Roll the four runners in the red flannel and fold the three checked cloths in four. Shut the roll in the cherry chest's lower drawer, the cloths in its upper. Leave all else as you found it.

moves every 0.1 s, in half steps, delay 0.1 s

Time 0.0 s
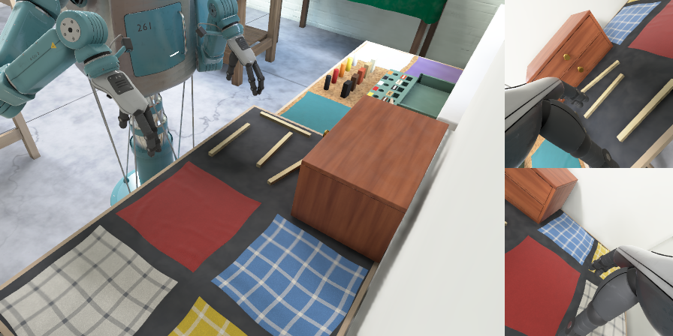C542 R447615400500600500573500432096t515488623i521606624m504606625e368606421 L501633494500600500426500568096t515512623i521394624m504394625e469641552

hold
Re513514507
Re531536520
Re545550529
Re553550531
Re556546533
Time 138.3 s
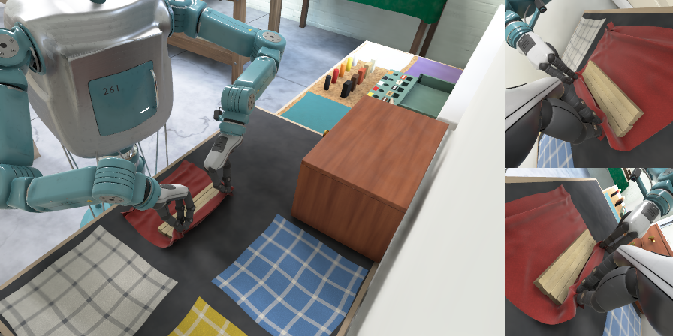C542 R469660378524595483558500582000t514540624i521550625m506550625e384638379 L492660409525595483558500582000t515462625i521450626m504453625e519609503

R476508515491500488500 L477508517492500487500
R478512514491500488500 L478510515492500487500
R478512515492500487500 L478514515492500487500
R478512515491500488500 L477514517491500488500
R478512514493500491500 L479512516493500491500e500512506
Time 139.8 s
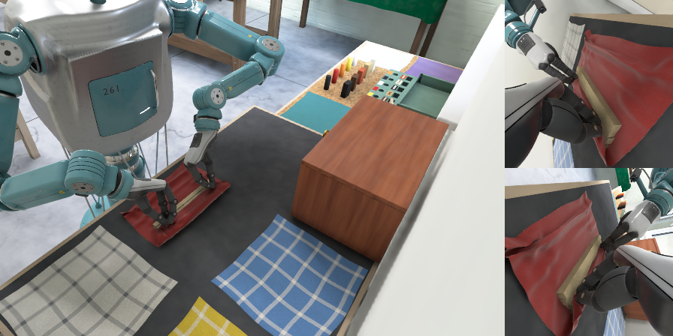C542 R460664384540587472558500582000t514540624i521550625m506550625e363646384 L482664416541587471558500582000t515462625i520449626m506452625e518616508

Rt505534482i497477488m499489494 Lt503478492i499516493m499505497
Rt504527488i497481491m499492496 Lt503474490i498518492m500507497
Rt503522491i498485493m499494497 Lt503478491i499516493m500505497
Rt502518493i498487495
Lt503477491m500505497
Lt504476491i500517493m501506497
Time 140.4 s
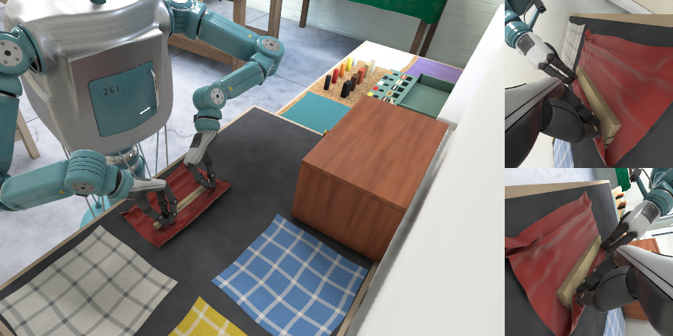C542 R460664384540587472558500582000t514540624i522550626m505550625e363646384 L482664416541587471558500582000t513462625i519449626m504453625e518616508

Lt504475490i500518492
hold
Lt503472488i497519491m500507496
Lt503468486i496521490m500508495
Lt504467485i496522489m501509495
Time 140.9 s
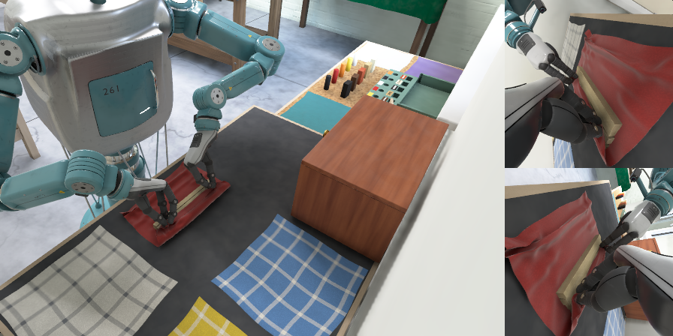C542 R460664384540587472558500582000t514539625i522550625m505550625e363646384 L482664416541587471558500582000t515462625i522450626m504453625e518616508

Lt504463482i496524488m501510495
Lt504467485i496521489m500508495
Lt502474490i497516493m497506497
Lt502477491i497515493m498505497
Lt502473489i496518492m500507496
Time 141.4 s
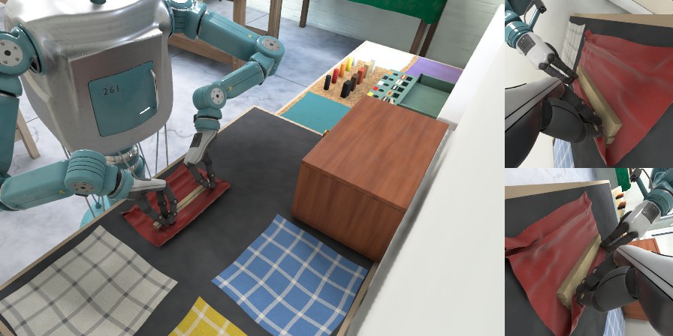C542 R460664384540587472558500582000t514539625i522550625m505550625e363646384 L482664416541587471558500582000t515462625i523451625m504453625e518616508

Lt504469487i495518491m501508496
Lt505466484i494519490m501509495
Lt505469486i495518491
Lt505467484i495521489
Lt506463481i495523487m503510494
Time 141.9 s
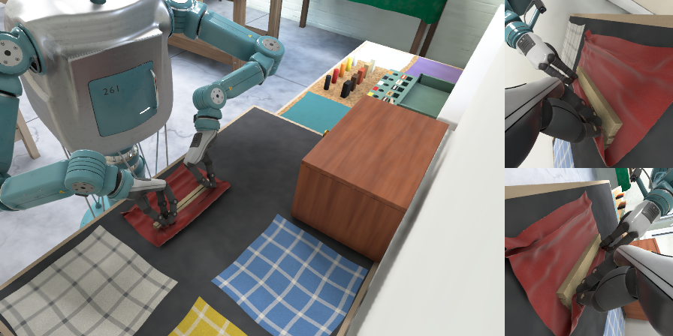C542 R460664384540587472558500582000t514539625i522550625m505550625e363646384 L482664416541587471558500582000t513460625i523452625m502453625e518616508

Lt507460478i495525485m503512493
Li495526485
hold
Rt503519492 Lt507465482i496524487m502512493
Lt506470486i496520490m501510495
Lt505477491i497516493m501507496
Lt505480492i497514494m502506497
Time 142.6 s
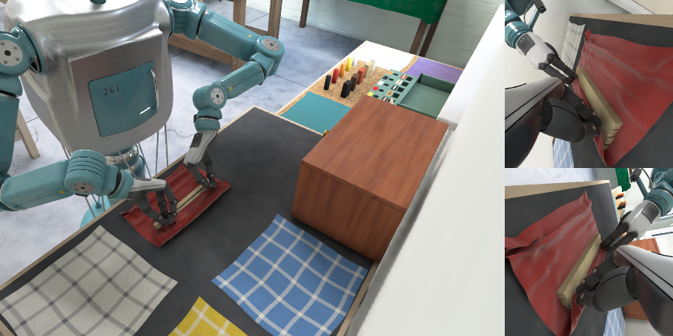C542 R460664384540587472558500582000t514539624i522549625m505550625e363646384 L482664416541587471558500582000t512460625i522451625m503452625e518616508

Rt503520493
Lt504478492m502507496
Lt504474489i494513494m501509495
Ri497487494 Lt504471487i493514493m501511494
Lt505469486i494517492
